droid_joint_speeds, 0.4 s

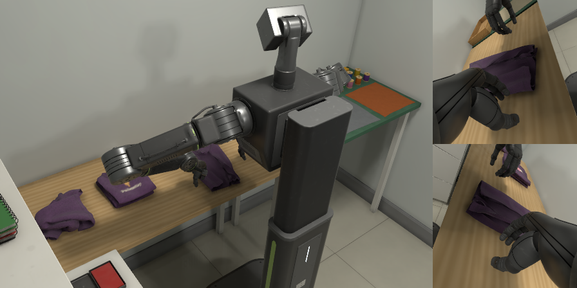R joints 58 60 -111 139 15 -43 43, 275 -98 58, 1 0 -100, 49 87 0, 30, tips 13 18 105, 18 60 105, 3 61 105, -11 61 102, -23 63 92. L joints 50 73 -103 139 21 -34 30, 268 152 57, 0 -1 -100, -50 86 0, 33, tips 13 -16 104, 18 -62 105, 4 -63 105, -11 -63 102, -23 -65 92. Torso joints 761. Base. Camera -800 892 1181, 64 -49 -59, -59 -81 3

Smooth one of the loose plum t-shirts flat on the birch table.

[-0.07, -0.02, 0.00, -0.01, -0.12, 0.13, -0.01, 0.67, 0.000, 0.006, 0.000, 0.000, -0.004, 0.000, 0.000, -0.003, 0.000, 0.000, -0.005, 0.000, 0.000, -0.005, 0.000, -0.11, -0.10, 0.07, 0.05, -0.18, -0.20, 0.25, 0.62, -0.001, -0.005, 0.000, 0.001, 0.002, 0.001, 0.000, 0.004, 0.001, 0.000, 0.006, 0.000, 0.000, 0.003, 0.000, 0.000, 0.000, 0.000, 0.000]
